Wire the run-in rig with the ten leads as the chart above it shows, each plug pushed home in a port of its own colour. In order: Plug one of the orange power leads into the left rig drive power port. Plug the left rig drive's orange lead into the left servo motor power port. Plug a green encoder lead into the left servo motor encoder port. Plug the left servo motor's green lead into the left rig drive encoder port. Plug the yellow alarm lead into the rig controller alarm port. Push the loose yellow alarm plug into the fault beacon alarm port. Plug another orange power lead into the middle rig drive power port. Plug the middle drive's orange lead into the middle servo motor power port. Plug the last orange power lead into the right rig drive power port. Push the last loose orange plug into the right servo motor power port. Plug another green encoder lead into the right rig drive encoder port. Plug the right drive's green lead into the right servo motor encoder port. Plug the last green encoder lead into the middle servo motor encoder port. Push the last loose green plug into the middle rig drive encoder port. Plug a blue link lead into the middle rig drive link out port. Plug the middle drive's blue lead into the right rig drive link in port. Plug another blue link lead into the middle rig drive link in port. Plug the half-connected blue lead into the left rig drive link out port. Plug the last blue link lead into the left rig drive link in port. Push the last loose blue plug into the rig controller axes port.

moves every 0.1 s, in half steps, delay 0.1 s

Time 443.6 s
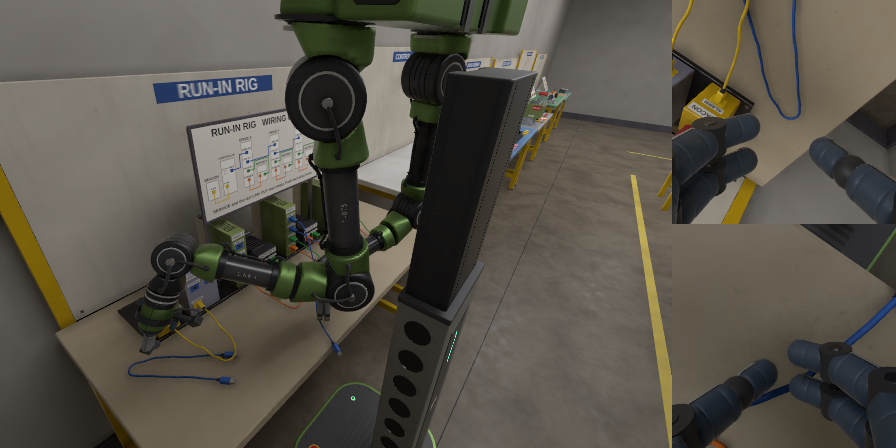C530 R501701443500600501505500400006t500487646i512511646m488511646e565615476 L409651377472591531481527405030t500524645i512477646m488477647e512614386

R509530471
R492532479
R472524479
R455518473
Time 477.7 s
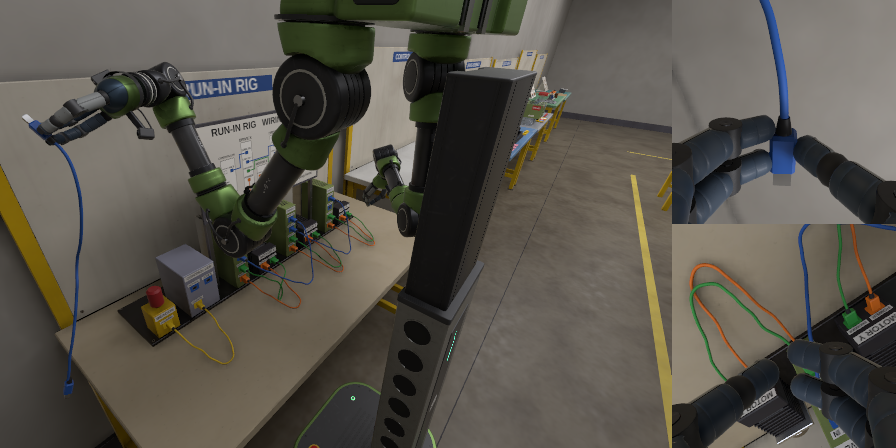C530 R542650558462591518415474454006t500488646i512511646m488511647e565614457 L389538379444533424559453435011t500514645i512486646m488486646e451600410

hold
hold
hold
hold
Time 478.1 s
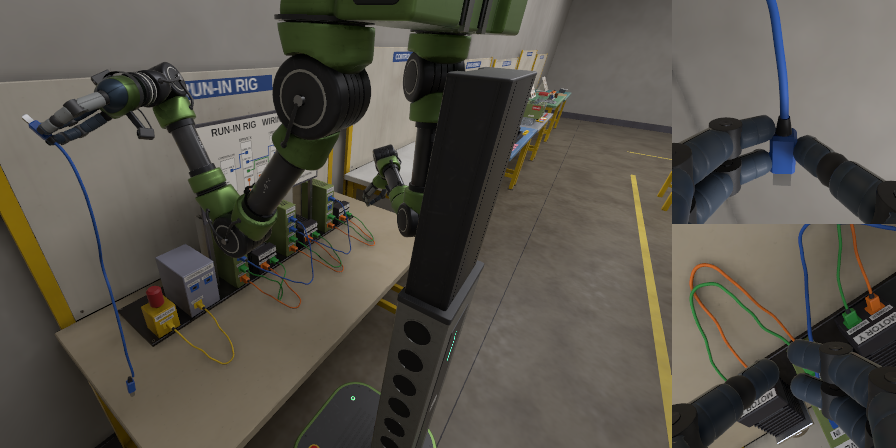C530 R542650558462591518415474454006t500488646i512511646m488511647e565614457 L389538379444533424559453435011t500514645i512486646m488486646e451600409

hold
hold
hold
hold
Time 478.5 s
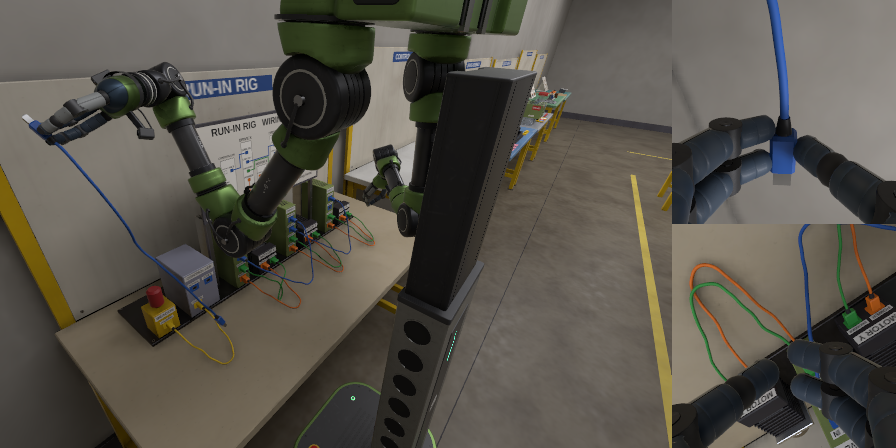C530 R542650558462591518415474454006t500488646i512511646m488511647e565614457 L389538379444533424559453435011t500514645i512486646m488486646e451600410

hold
hold
hold
hold
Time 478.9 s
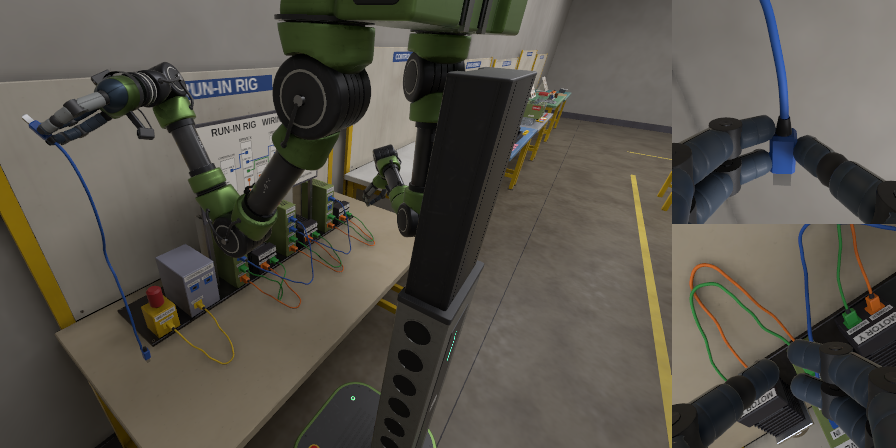C530 R542650558462591518415474454006t500488646i512511646m488511647e565614457 L389538379444533424559453435011t500514645i512486646m488486646e451600410

hold
hold
hold
hold
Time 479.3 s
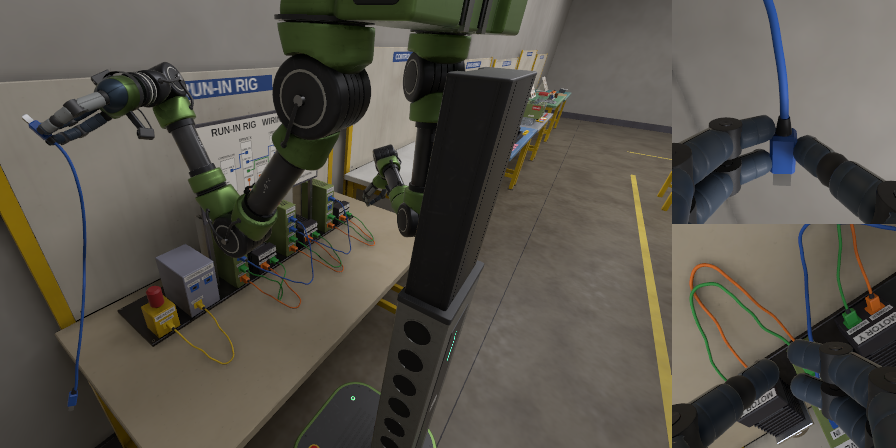C530 R542650558462591518415474454006t500488646i512511646m488511647e565614457 L389538379444533424559453435011t500514645i512486646m488486646e451600409

hold
hold
hold
hold
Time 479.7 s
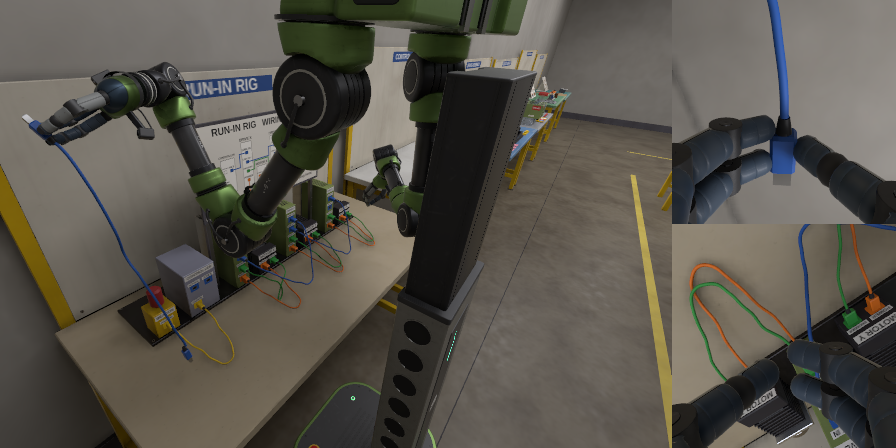C530 R542650558462591518415474454006t500488646i512511646m488511647e565614457 L389538379444533424559453435011t500514645i512486646m488486646e451600409

hold
hold
hold
B500494500
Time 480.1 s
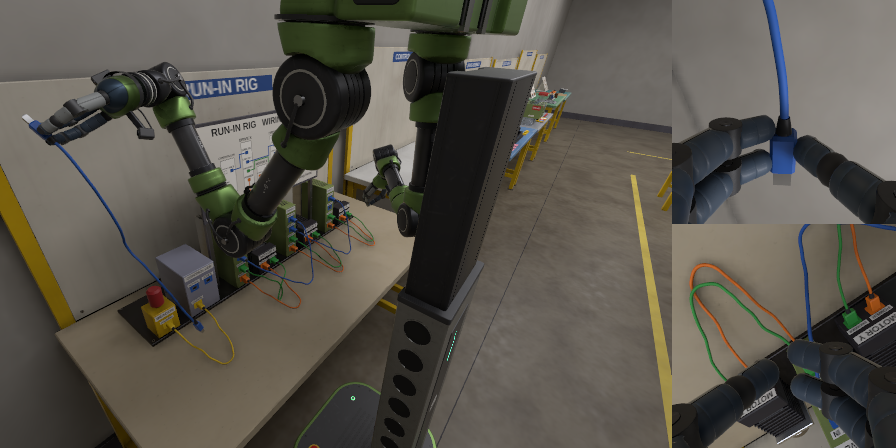C530 R542650558462591518415474454006t500488646i512511646m488511647e565614457 L389538379444533424559453435011t500514645i512486646m488486646e451600410

B500483500
B500469500
B499458500
B499448499
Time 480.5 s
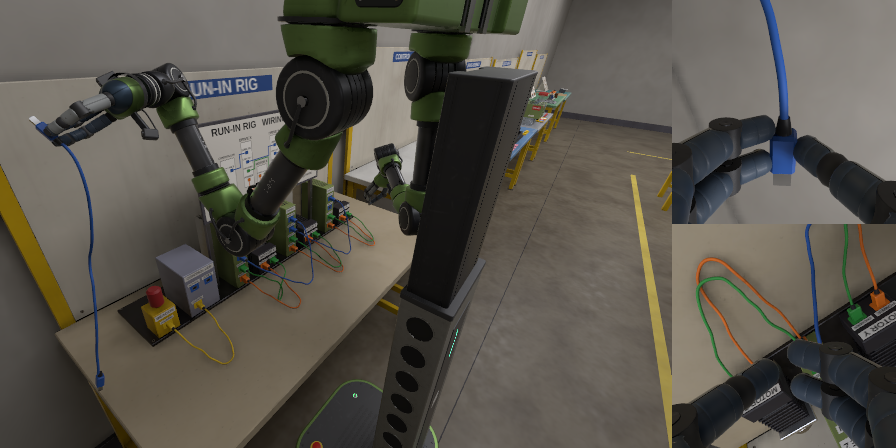C530 R546650563463591519415475454006t500488646i512511646m488511647e572614466 L392539384444534425559453435011t500514645i512486646m488486646e458600418

B499441499
B500438499
B500438500
B499440500
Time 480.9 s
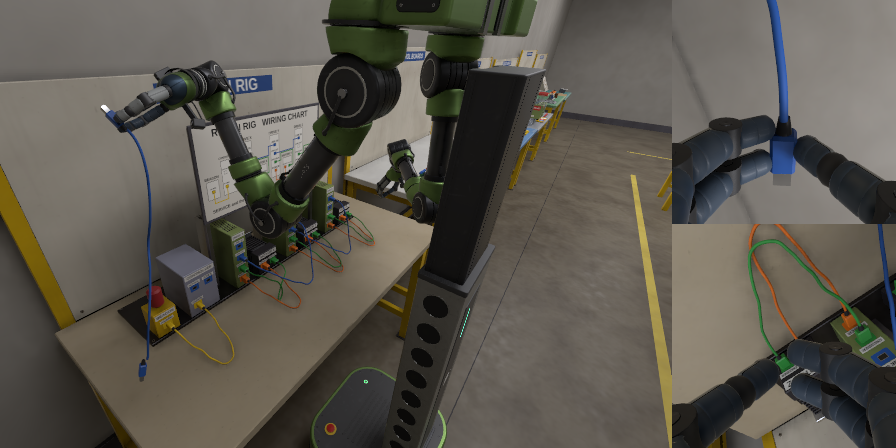C530 R563651584462591518415474454006t500488646i512511646m488511647e587614485 L409538406443533425559453435011t500514645i512486646m488486646e473600438

B499444500
B499452499
B500462499
B500474500
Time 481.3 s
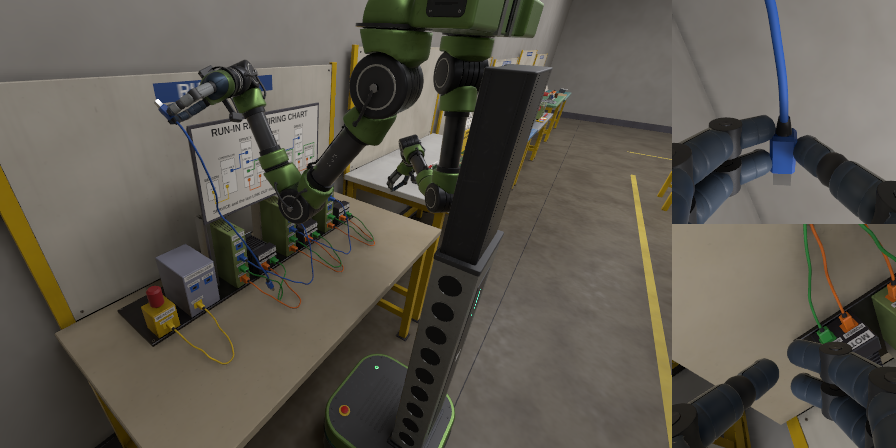C530 R576651602462591518415474454006t500488646i512511646m488511647e599614501 L422538424443533425559453435011t500514645i512486646m488486646e485600454

B500487500
hold
hold
L498502491
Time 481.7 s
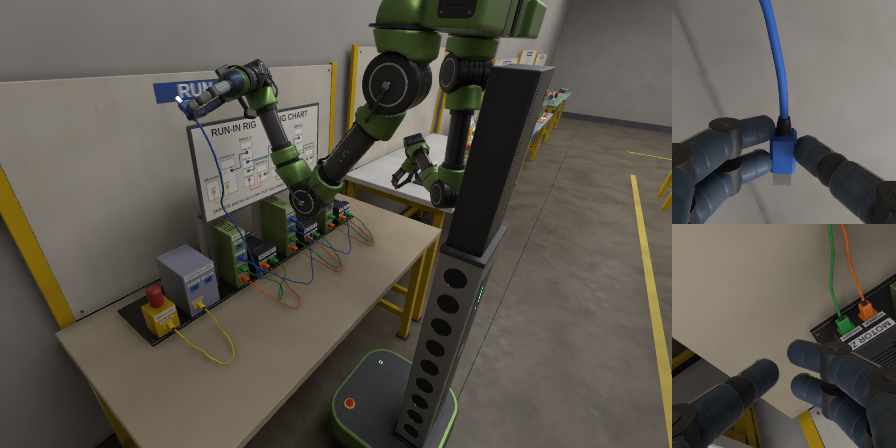C530 R579651605462591518415474454006t500488646i512511646m488511647e601614504 L425538427443533425559453435011t500514645i512486646m488486646e487600457

hold
hold
hold
hold
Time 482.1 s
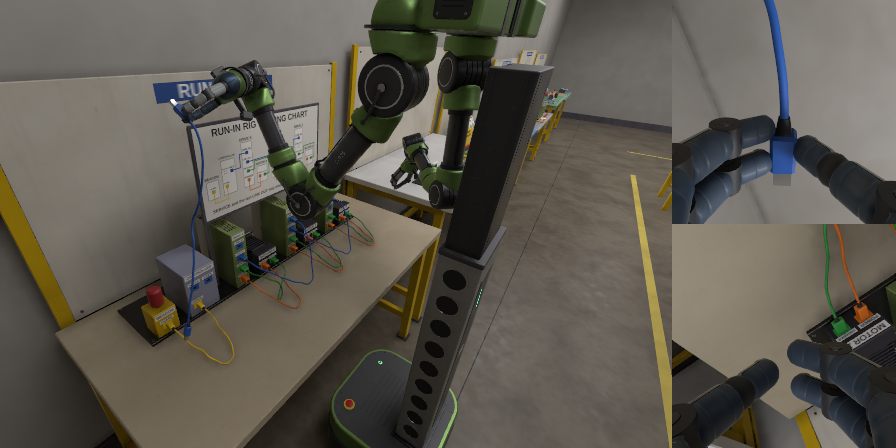C530 R579650605462591518415474454006t500488646i512511646m488511647e601614504 L424539427443533425559453435011t500514645i512486646m488486646e487600457

hold
hold
hold
hold
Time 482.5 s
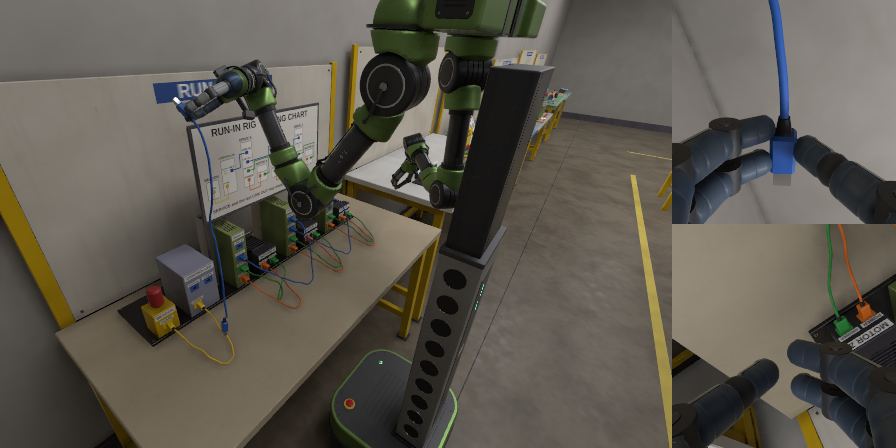C530 R579650605462591518415474454006t500488646i512511646m488511647e601614504 L425538427443533425559453435011t500514645i512486646m488486646e487600457

hold
hold
hold
hold
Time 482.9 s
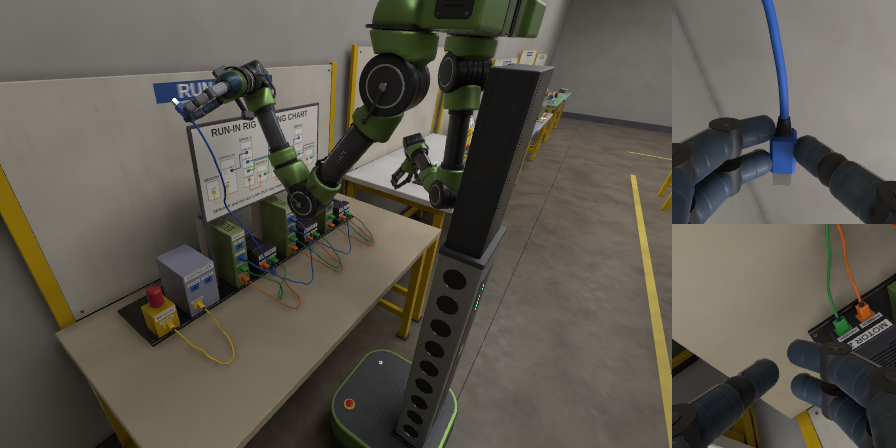C530 R579650605462591518415474454006t500488646i512511646m488511647e601614504 L425538427443533425559453435011t500514645i512486646m488486646e487600457

hold
hold
hold
hold
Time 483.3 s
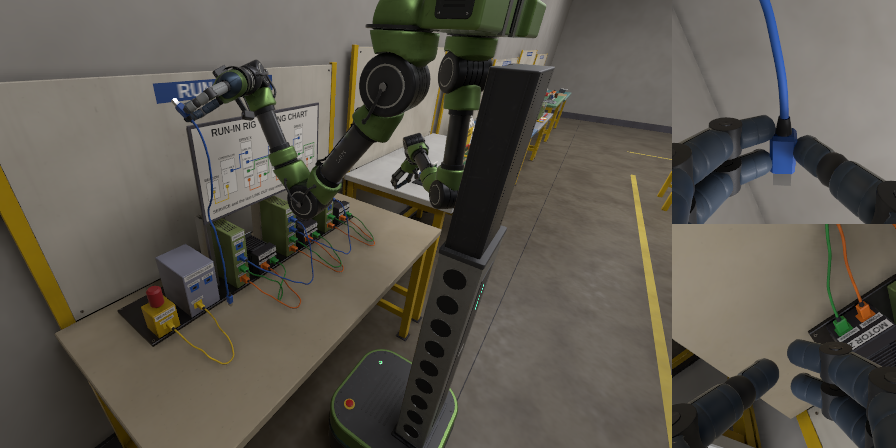C530 R579650605462591518415474454006t500488646i512511646m488511647e601614504 L425538427443533425559453435011t500514645i512486646m488486646e487600457

hold
hold
hold
hold
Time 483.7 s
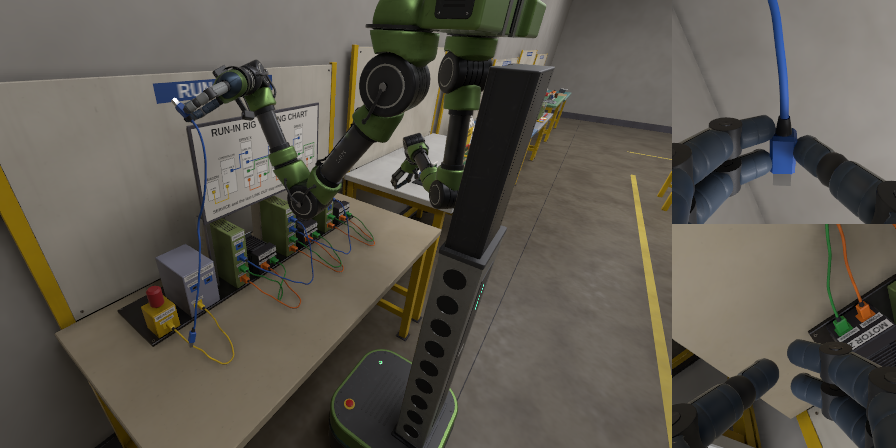C530 R579650605462591518415474454006t500488646i512511646m488511647e601614504 L425538427443533425559453435011t500514645i512486646m488486646e487600457

hold
hold
hold
hold
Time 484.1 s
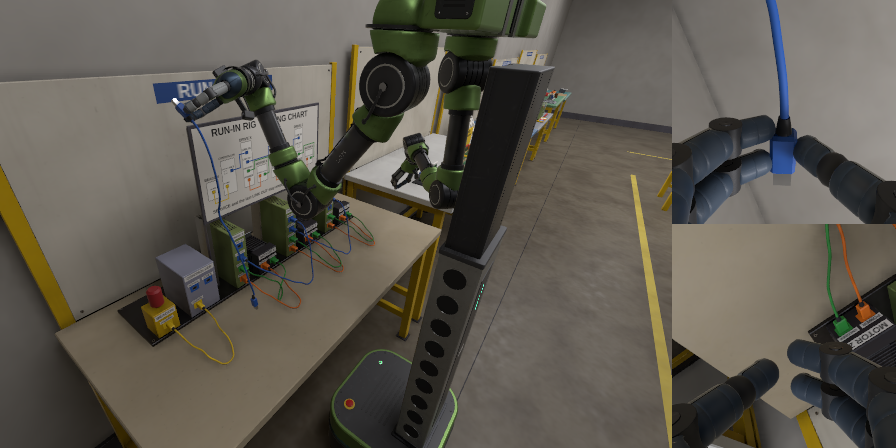C530 R579650605462591518415474454006t500488646i512511646m488511647e601614504 L425538427443533425559453435011t500514645i512486646m488486646e487600457

hold
hold
hold
hold
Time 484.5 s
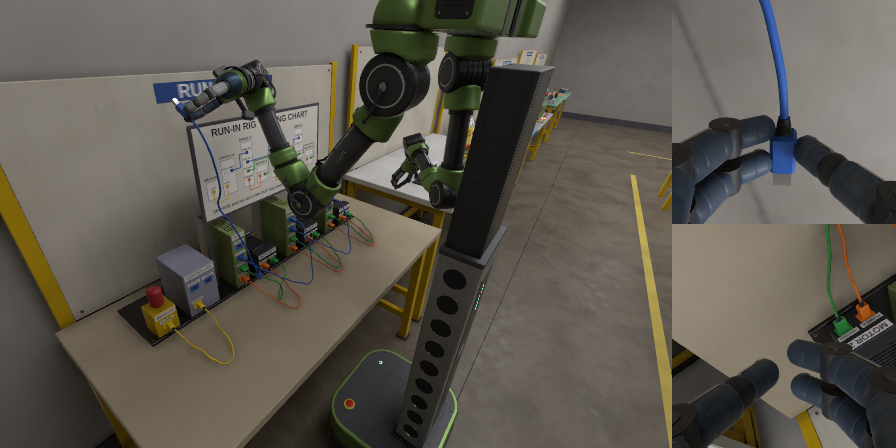C530 R579650605462591518415474454006t500488646i512511646m488511647e601614504 L425538427443533425559453435011t500514645i512486646m488486646e487600457

hold
hold
hold
L498506481
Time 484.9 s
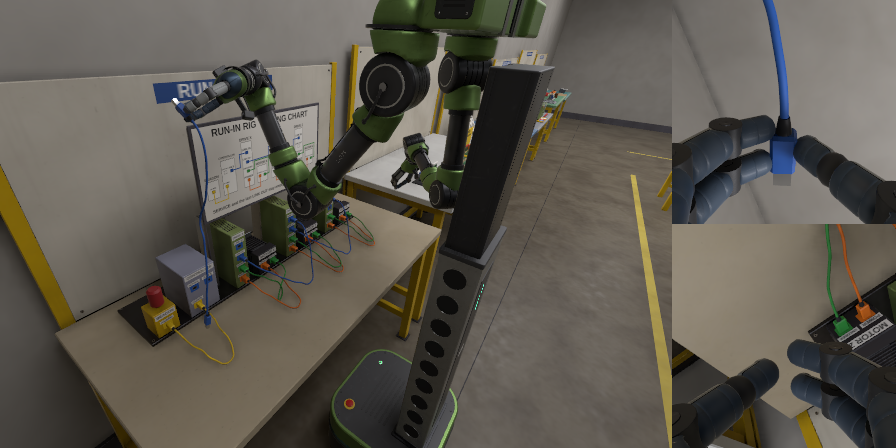C530 R579650605462591518415474454006t500488646i512511646m488511647e601614504 L425538427443533425559453435011t500514645i512486646m488486646e487600457

L493516460
L485530426
L479542401
L475556382
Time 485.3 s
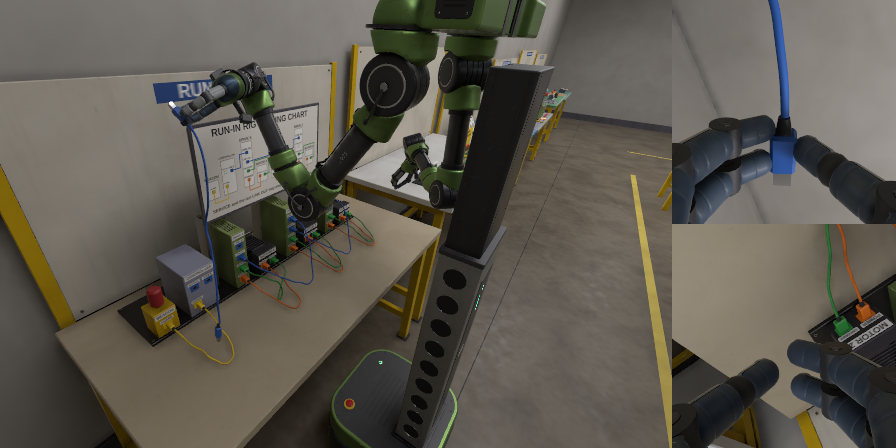C530 R579651605462591518415474454006t500488646i512511646m488511647e601614504 L423541421443533425559453435011t500514645i512486646m488486646e489602451

L474570375502498499500t500489495i500510496m500510496
L479594391506498495500t500487494i500511495m500511495
L488616417513498490500t500485494i500513495m500512495
L497638452518500487500t500486494
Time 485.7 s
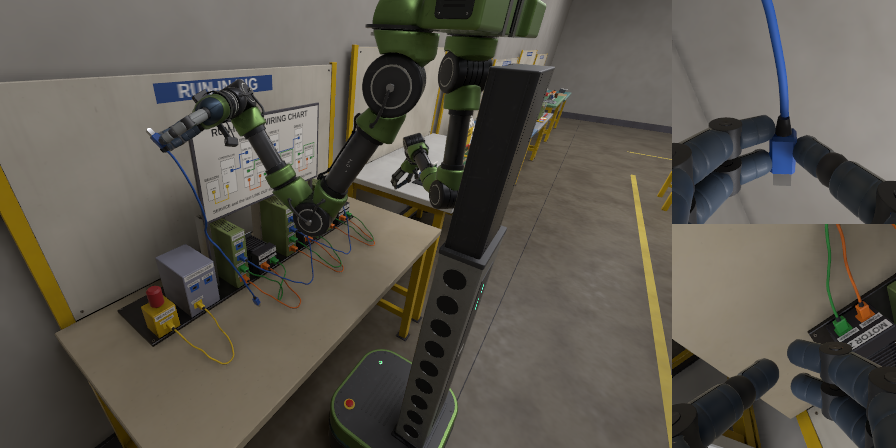C530 R579650605462591518415474454006t500488646i512511646m488511647e601614504 L419553402444535425559453434010t500514645i512486646m488487646e495607441

L506648478522500486500
L511654494524500482500
L513654500527500483500
L517656502531504485500
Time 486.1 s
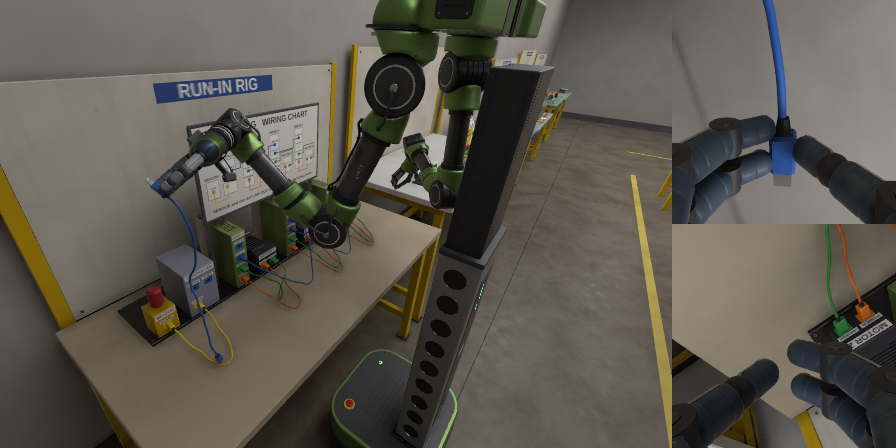C530 R579650605462591518415474454006t500488646i512511646m488511647e601614504 L419576399448547429555456429010t500513645i512486646m488487646e506612437

L521654505534506489500
L528654507541512495500
L533652508546514498500
L539652509548516501500
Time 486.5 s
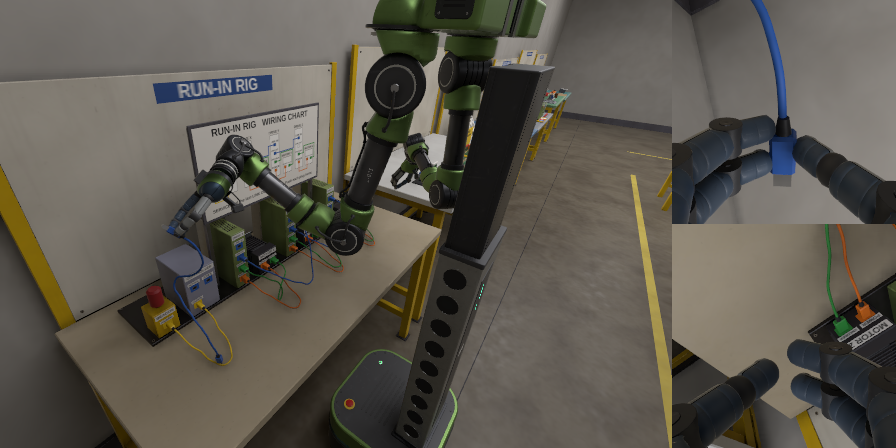C530 R579650605462591518415474454006t500488646i512511646m488511647e601614504 L421601400448562441550467420010t500513645i512486646m488487646e518614434

L539652509551516502500
L539654509550516500500
L534652509548514497500
L529654509540510483500
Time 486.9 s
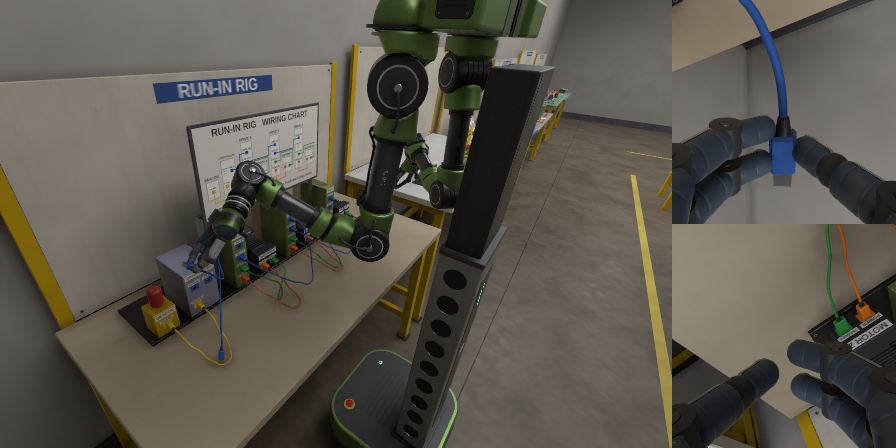C530 R579650605462591518415474454006t500488646i512511646m488511647e601614504 L427625401443574464543490410010t500513645i512486646m488487646e533615432

L523654508533504468500
L520654507528502457500
L516654508525500449500
L519650518523500448500
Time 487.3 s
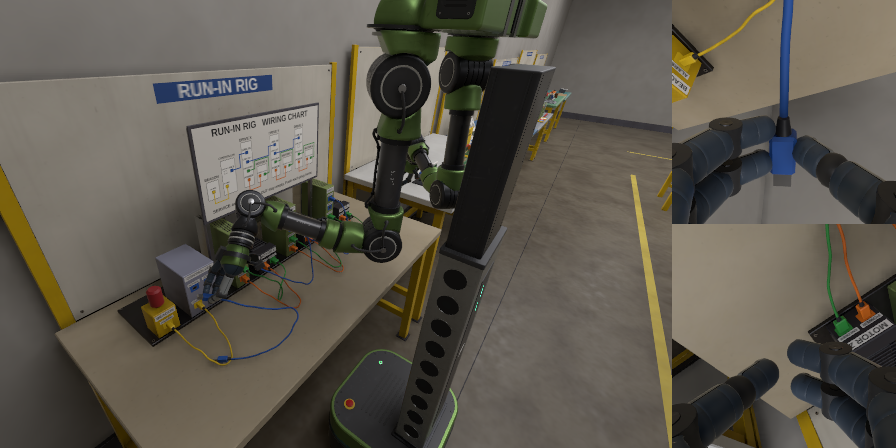C530 R579650605462591518415474454006t500488646i512511646m488511647e601614504 L430650403455587481540500408010t500514645i512486646m488487646e532615432

L521638535522504449500
L528596571515522459500
L534550607506542471500
L537506634501560482500
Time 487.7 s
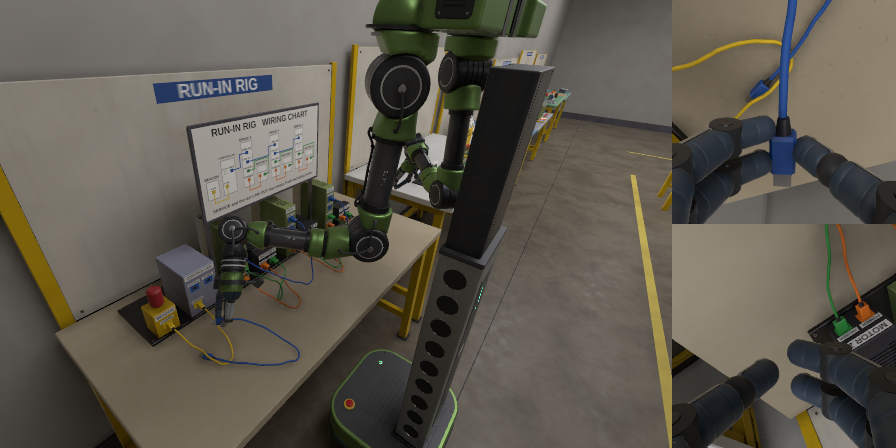C530 R578650605462591518415474454006t500488646i512511646m488511647e601614504 L434671410479597492535500406010t500514645i512486646m488487646e526615432

L538480646499570488500t500489496i500511496m500510496
L538466649500574490500t500487494i500512495m500511495
L536462650501574492500t500486494i500513495m500512495
L529462650502574493500
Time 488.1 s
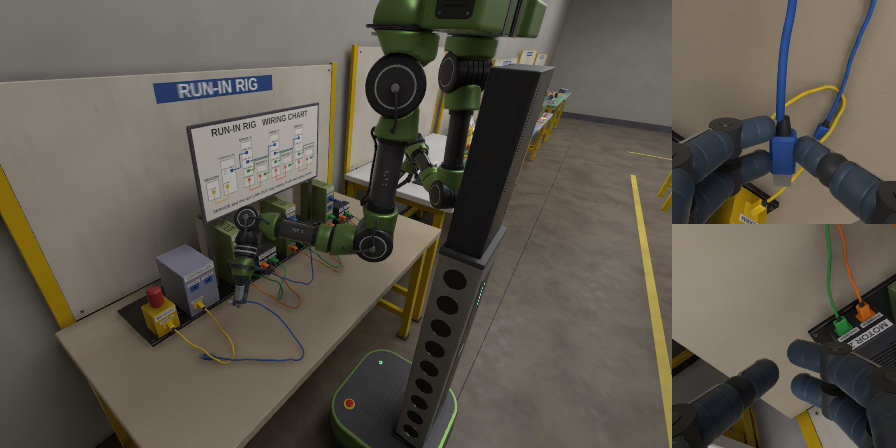C530 R579650605462591518415474454006t500488646i512511646m488511647e601614504 L440668433484599497499497400010t500514645i512486646m488487646e533615431

L522462651502576493500
L509462653504576495500
L498466651505574496500
L479476643503558498500
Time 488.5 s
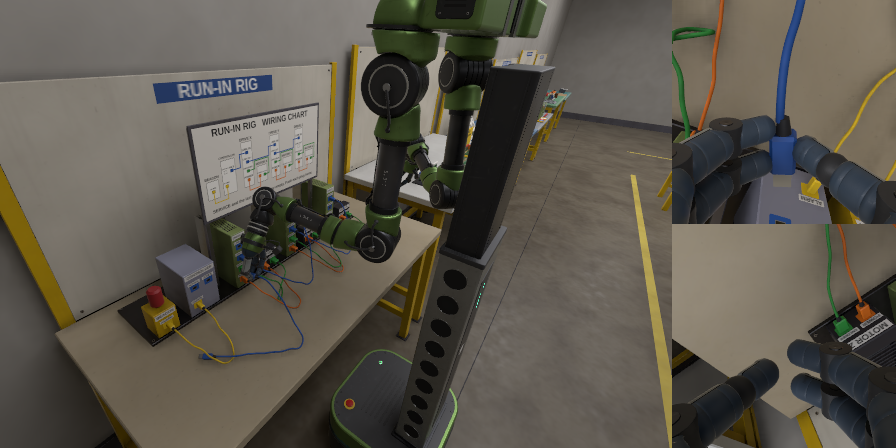C530 R579650605462591518415474454006t500488646i512511646m488511647e601614504 L443663456488599503460498408010t500514645i512486646m488487646e532615432

L461488626504542499500
L451496596503524500500
L452500566
L466500535
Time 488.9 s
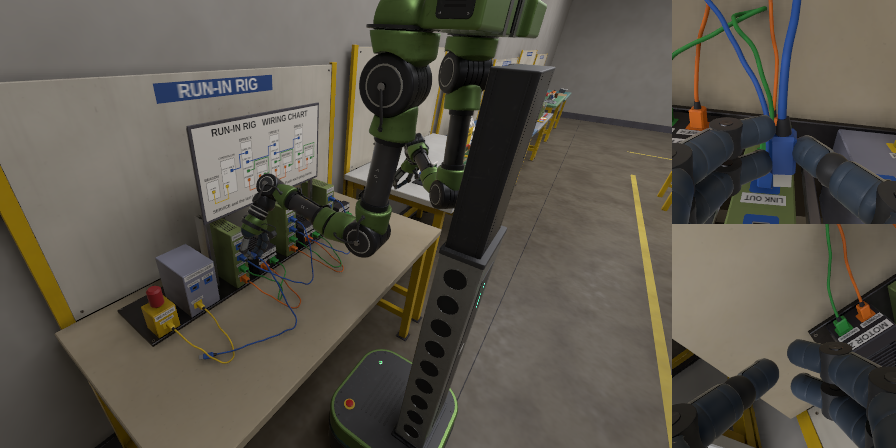C530 R579651605462591518415474454006t500488646i512511646m488511647e601614504 L437661475490599507441500420010t500514645i512486646m488487646e523615438

L482498516t500491497i500509497m500508497
hold
hold
hold
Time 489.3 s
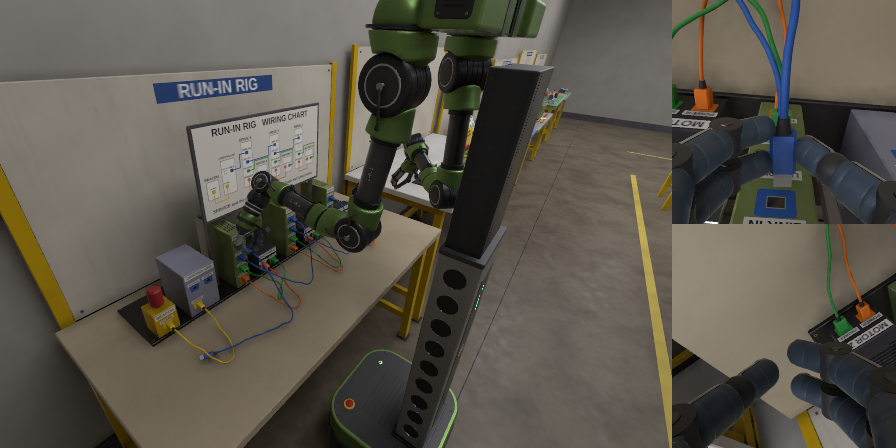C530 R579650605462591518415474454006t500488646i512511646m488511647e601614504 L434662479490599507440500420010t500514645i512486646m488487646e520614440

hold
L495500504499504498500
L489502508496508495500
L487502512495510494500
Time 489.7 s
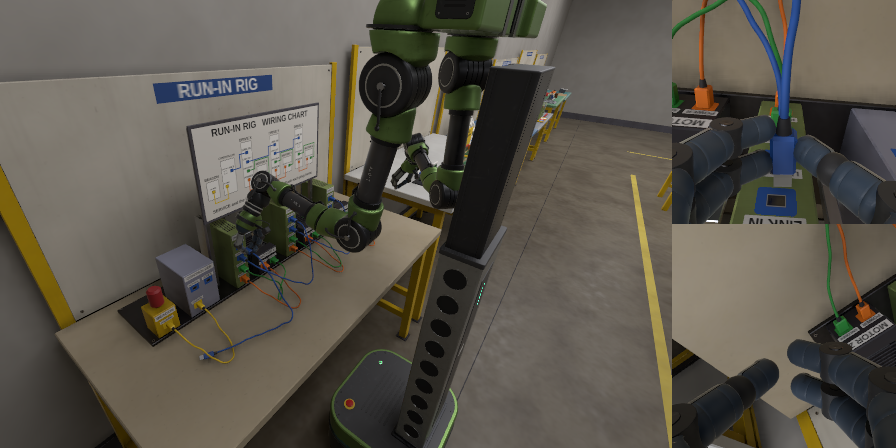C530 R579650605462591518415474454006t500488646i512511646m488511647e601614504 L433662479491599507439500421010t500514645i512486646m488487646e520614440

L485500514496510495500
L487500512
L486498511499504498500
L487498510
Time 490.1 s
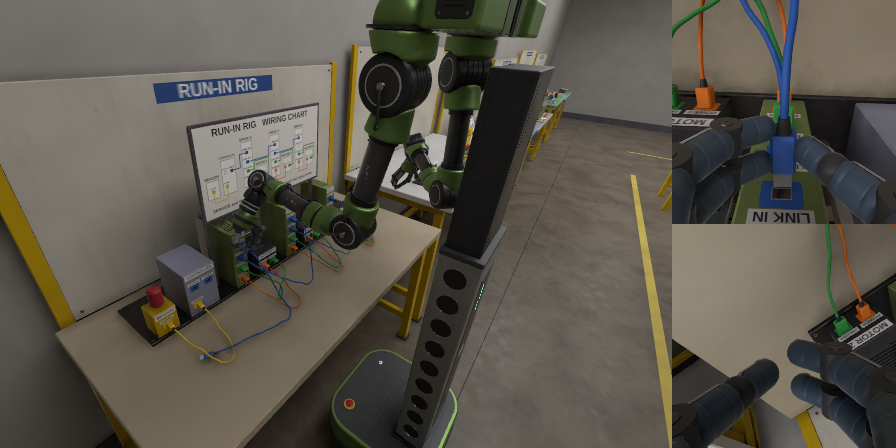C530 R579650605462591518415474454006t500488646i512511646m488511647e601614504 L431662481494600506435500424010t500514645i512486646m488487646e516614443

L487498510
L487498510
L489498508
L492498506t500489496i500510496
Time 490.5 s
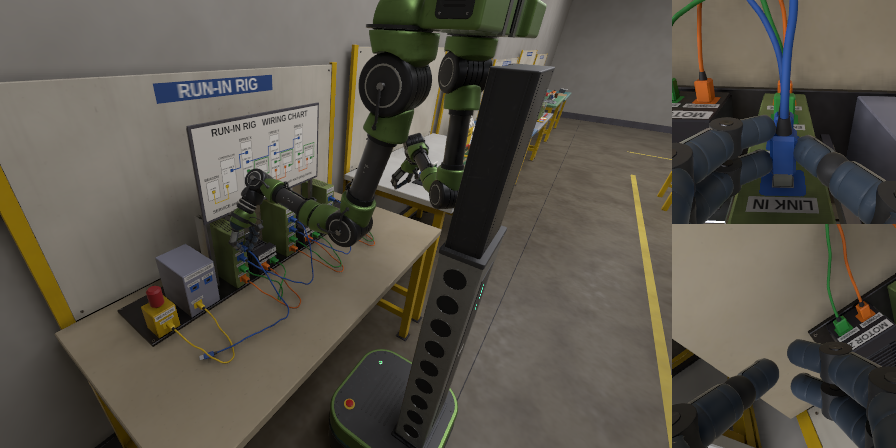C530 R579650605462591518415474454006t500488646i512511646m488511647e601614504 L429662483494600505435500424010t500514645i512486646m488487646e514613444

Lt500488495i500511495m500509496
Lt500486494i500513495m500510496
Lt500485494m500511496
hold
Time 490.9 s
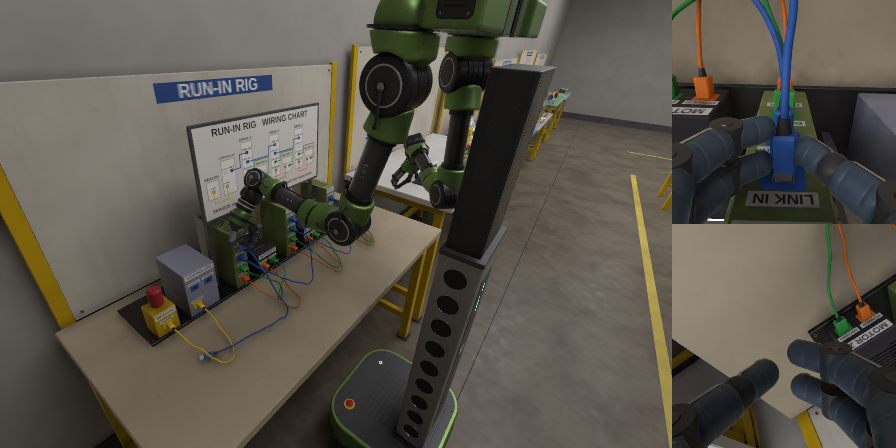C530 R579650605462591518415474454006t500488646i512511646m488511647e601614504 L428662483494600505435500424010t500514645i512487646m488487645e513613445

hold
L492498506
L486498511
L481498514
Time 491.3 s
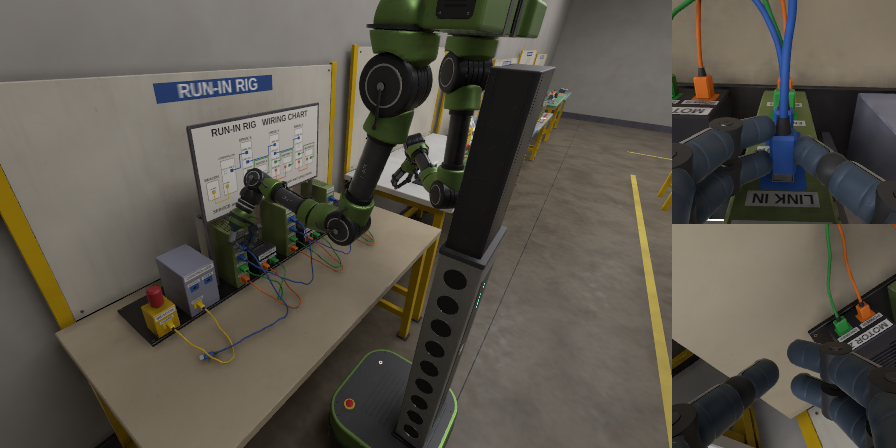C530 R579650605462591518415474454006t500488646i512511646m488511647e601614504 L428662483495600505435500424010t500514645i512486646m488487646e513612445

L479498515
L481498514
hold
L494498505t500484493i500512495
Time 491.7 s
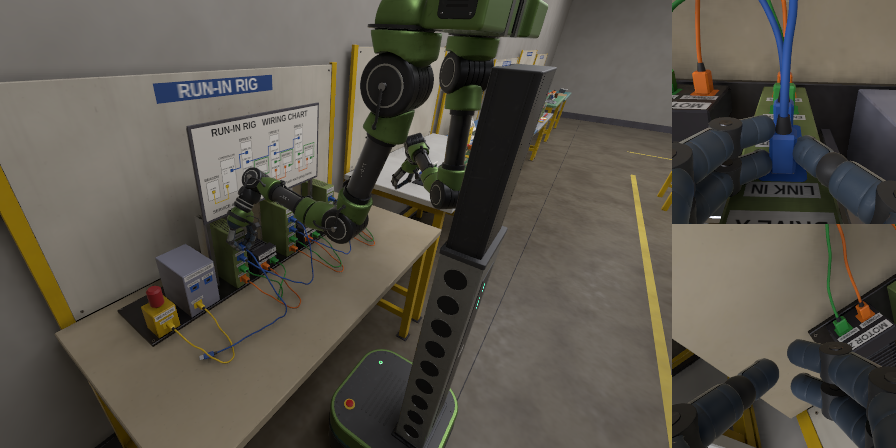C530 R579650605462591519415474454006t500488646i512511646m488511647e601614504 L427662484495600505435500424010t500514645i512486646m488487646e511612446

L500498500
L505498496
L506498495
L506498495
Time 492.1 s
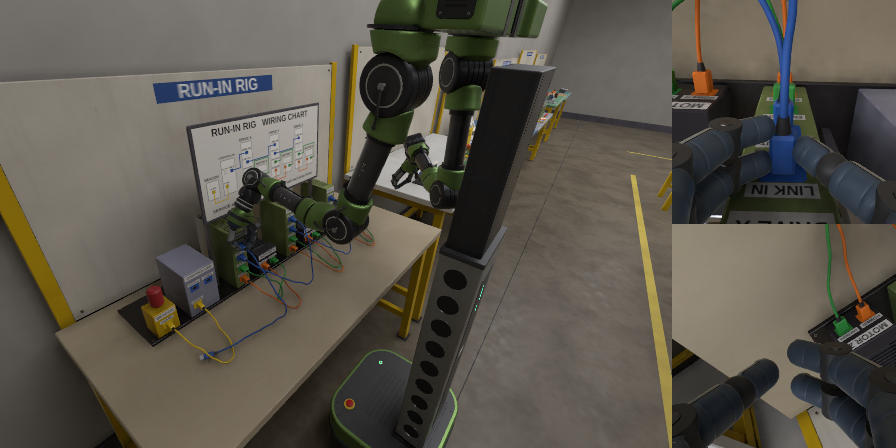C530 R579650605462591518415474454006t500488646i512511646m488511647e601614504 L427662484494600505435500424010t500513645i512486646m488486646e512612445

hold
hold
Lt500489495i500508497m500507497
Lt500488495i500509497m500509497
Lt500486494i500510496m500510496
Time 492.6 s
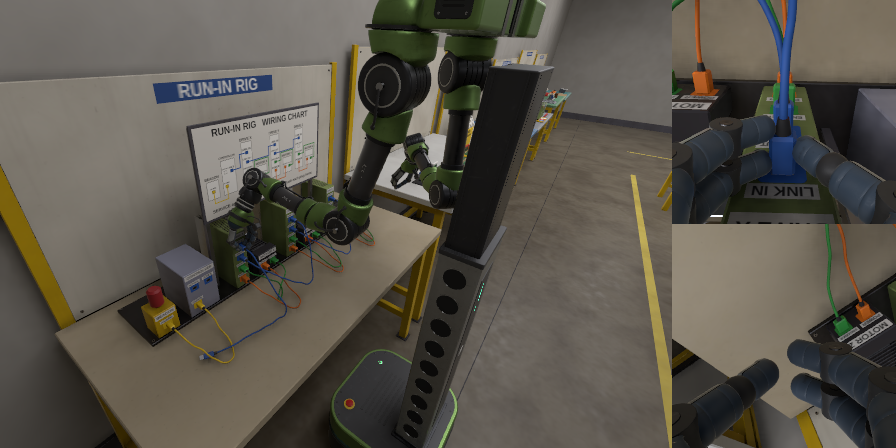C530 R579650605462591518415474454006t500488646i512511646m488511647e601614504 L427662484494600506435500424011t500514645i512486646m488486646e513613445

Lt500489495i500508497m500508497
L503498498t500496499i500503499m500503499
L502498499t500501500i500499500m500499500
L500498500t500502500i500498500m500498500
Lt500503500i500497500m500497500
Lt500503500i500496500m500496500
Lt500503500m500498500
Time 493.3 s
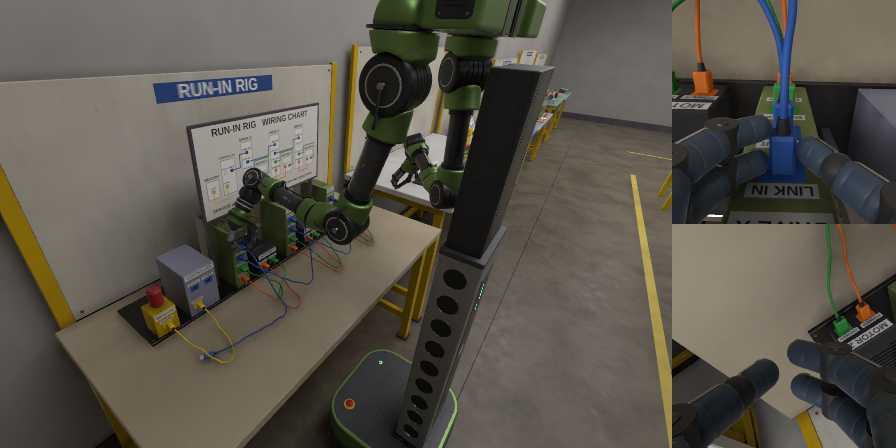C530 R579650605462591518415474454006t500488646i512511646m488511647e601614504 L427662484494600505435500424017t500517645i512483646m488483646e513612445

Lt500503500m500498500
Lt500503500
L503496498i500499500
L510484493m500499500
L519472486
